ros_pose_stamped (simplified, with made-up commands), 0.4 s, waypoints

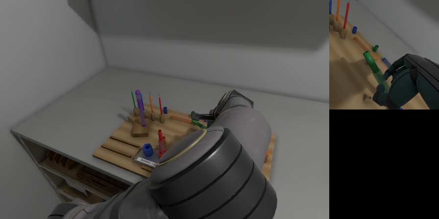R 511 -75 888, -6 24 -97, 97 25 0, 4, tips 14 26 90, 15 49 91, 5 37 53. Base. Camera 23 -215 1354, 69 42 -59, 46 -89 -9
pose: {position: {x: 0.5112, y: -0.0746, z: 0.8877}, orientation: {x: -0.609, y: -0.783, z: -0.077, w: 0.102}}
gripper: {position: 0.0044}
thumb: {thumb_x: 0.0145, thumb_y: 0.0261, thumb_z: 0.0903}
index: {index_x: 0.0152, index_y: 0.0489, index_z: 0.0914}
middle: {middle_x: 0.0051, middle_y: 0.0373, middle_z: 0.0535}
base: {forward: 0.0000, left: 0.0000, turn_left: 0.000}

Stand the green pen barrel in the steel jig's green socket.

pose: {position: {x: 0.4406, y: -0.0376, z: 0.9190}, orientation: {x: -0.562, y: -0.712, z: -0.266, w: 0.327}}
gripper: {position: 0.0000}
thumb: {thumb_x: 0.0148, thumb_y: 0.0309, thumb_z: 0.0883}
index: {index_x: 0.0162, index_y: 0.0454, index_z: 0.0902}
middle: {middle_x: 0.0051, middle_y: 0.0374, middle_z: 0.0535}
base: {forward: -0.0001, left: 0.0000, turn_left: 0.000}
